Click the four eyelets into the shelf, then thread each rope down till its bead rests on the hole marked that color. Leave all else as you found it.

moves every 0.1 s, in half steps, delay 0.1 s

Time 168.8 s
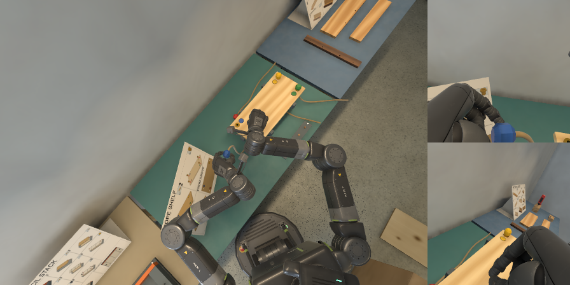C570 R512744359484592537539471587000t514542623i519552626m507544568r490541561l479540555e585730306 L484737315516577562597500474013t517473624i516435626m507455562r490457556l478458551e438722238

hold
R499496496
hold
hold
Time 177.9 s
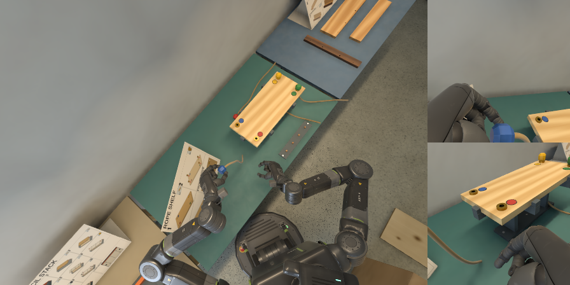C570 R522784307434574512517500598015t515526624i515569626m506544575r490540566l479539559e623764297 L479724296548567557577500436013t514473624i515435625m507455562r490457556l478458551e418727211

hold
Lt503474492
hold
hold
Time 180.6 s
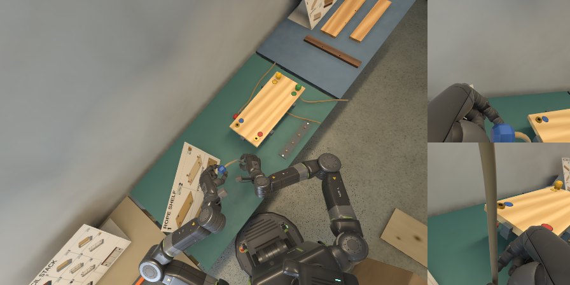C570 R499783318455586522517484597006t515532624i515561626m506544575r490540566l479539559e592761304 L479724296548567557577500436013t515473624i515435625m507455562r490457556l478458551e418727211

Rt500504500i501494500
Rt500504500i501494499
Rt500504500
R502494498t500505500i501494498 L498496498
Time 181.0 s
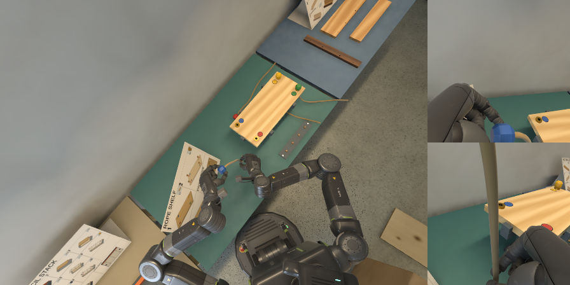C570 R499783318455586522517484597000t515535624i516555626m506544575r490540566l479539559e592761304 L479724296548567557577500436013t515473624i515435625m507455562r490457556l478458551e418727211

R500470502498502502500t500505500 L475480505500498500500
R501440506495506503500t500506500 L446462514498496500500
R500410510491510504500t500507498i501493498m500500499e480454510 L419448522497494503500e493480477
R500392510487512505500t501517494i503482494m501500497r500501498l500501498e474442512 L407448524497494503500
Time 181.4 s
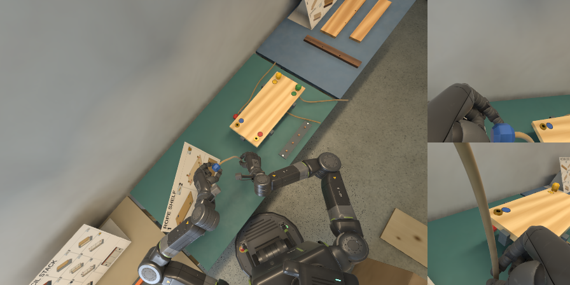C570 R499776319454586521520487597000t515537625i516556626m506544575r490540566l479539559e591759304 L472719298547567557578499437013t515473624i515435625m507455562r490457556l478458551e417726210

R501380512487512505500t503526489i505472488r500500497l501500497e472432510 L412448521497494503500
R503380512487512505500t503528487i505471486m500500497e479412509 L430454515497492503500
R504380518487514505500i504472486m500500497r500500497l501501498e491386506 L451456509497492505500
R504382526487514505500m500500497r500500497l500500498e496374499 L469462507495492505500
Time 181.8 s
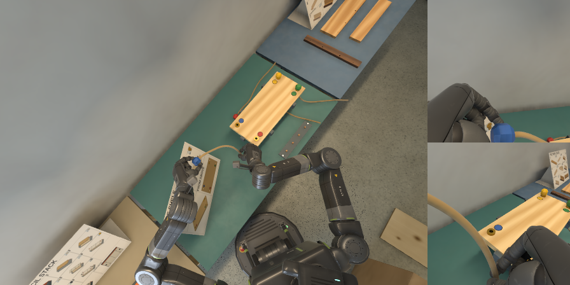C570 R499753322453586517528497596000t515538625i517553626m506544571r491540563l479539557e586745306 L455710302543570557581499441013t515473624i515435625m507455562r490457556l478458551e417722207

R501392545485514505500m500500497l500500498e502384491 L488470513495494505500e508484509
R500406567485514507500m500500497r500500497l500500498e496414489 L505480525497494503500e519480531
R499436590487512507500m500500497l500501498e486456491 L524508538497492503500
R498460603489510506500m500500497r499501497l500501498e476476493 L538530545497492503500
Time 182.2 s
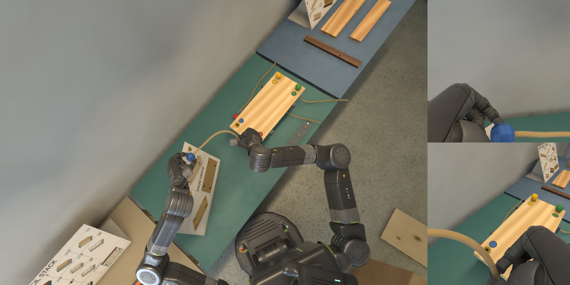C570 R498732332451586513538508592000t515537625i516553626m506544567r491540560l479540554e585722305 L452705306539573557583499444013t515473624i515435625m507455562r490457556l478458551e419717210

R500484594493508504500m500500497l500501498 L544544544497494505500
R500496574497506503500m500500497l500501498 L542540536497496503500
R500500557498506502500m500501498r500501499 L541536528498496502500
R500502555498504502500r500501499l500501499 L540538526498496502500
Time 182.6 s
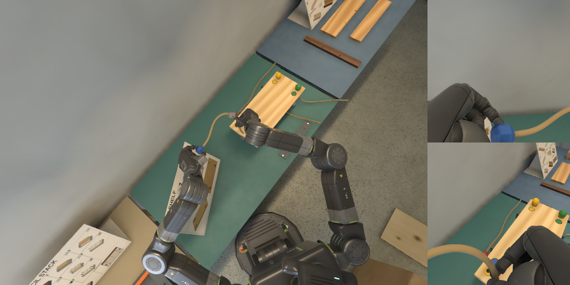C570 R497729351449586510543515589000t515537625i516553626m506544563r490541557l478541552e580719304 L461714315535575556585500448013t515473624i515435625m507455562r490457556l478458551e425718220

R499502560498504502500m500501499 L544538533498496502500e524502538
R497504560498504502500r500501499 L548538541
R500502547498504502500 L539530537498498500500
R500504531r500501499 L526520525498498500500
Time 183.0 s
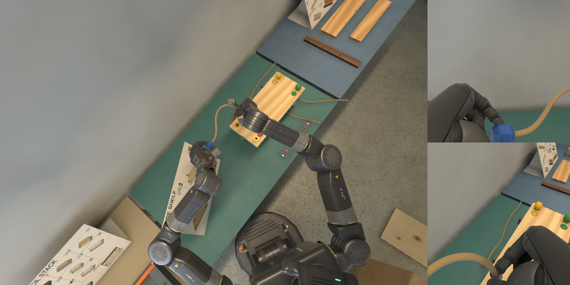C570 R497730362449585510544517588000t515537625i516553626m506545563r490542556l478542551e576718303 L469721322533576556586500449013t515473624i515435625m507455562r490457556l478458551e428719226

R501498512500502500500 L512504510
R500496500
hold
hold
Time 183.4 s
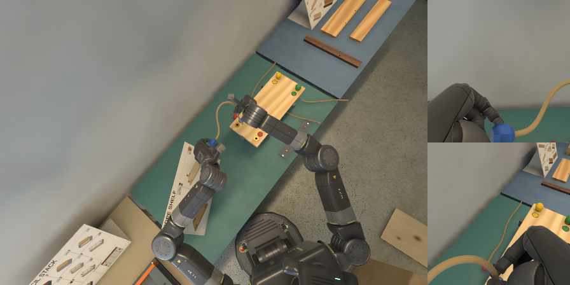C570 R497730365449585510545517588000t515537625i516553626m506545562r490543556l478542551e573718302 L471723324532577556587500450013t515473624i515435625m507455562r490457556l478458551e431720229

hold
hold
hold
L504498499
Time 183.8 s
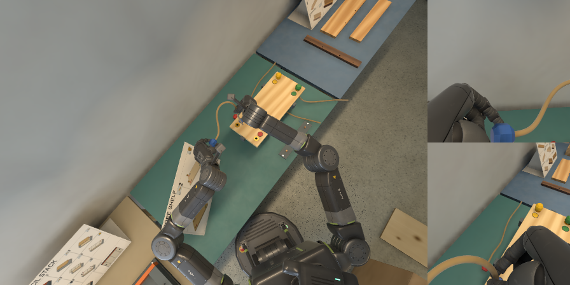C570 R497730365449585510545517587000t515537625i516553626m506545562r490543556l478542551e573718302 L470723324532577556587500450013t515473624i515435625m507455562r490457556l478458551e431720229

hold
hold
hold
hold
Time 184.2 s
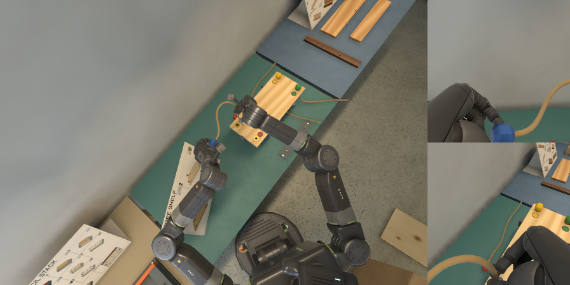C570 R497730365449585510545517587000t515537625i516553626m506545562r490543556l478542551e573718302 L471723325532577556587500450013t515473624i515435625m507455562r490457556l478458551e431720230

hold
R498502502502500508500 L497502503
R493508508501500516500 L491508508
R492512512501500522500 L488510511
